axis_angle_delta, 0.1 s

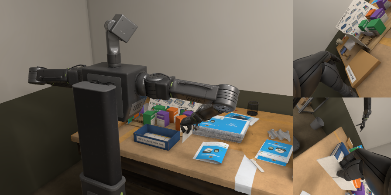R 333 -250 981, 33 11 -94, 2 99 12, 0, tips 12 34 104, 19 45 105, 5 46 105, -9 36 47, -18 35 43. L 393 460 1043, 18 16 -97, -98 9 -17, 60, tips 12 10 103, 13 -89 104, 5 -36 63, -9 -34 56, -18 -33 50. Base. Camera -956 -789 1672, 81 49 -33, 51 -86 -3

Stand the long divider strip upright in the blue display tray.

right position: 0.0 0.1 0.0; thumb: 0.1 1.0 -0.3; index: -0.1 -0.5 -0.2; middle: 0.0 -0.4 -0.2; ring: 0.0 0.0 0.0; little: 0.1 0.0 0.0
left position: 0.5 -2.0 0.3; rotation: -0.77 0.64 0.00 0.6; gripper: 5.4; thumb: 0.0 -0.5 0.1; index: -0.1 0.9 -0.1; middle: 0.0 0.0 0.0; ring: 0.0 0.0 0.0; little: 0.0 0.0 0.0
base: 0.0 0.0 0.0
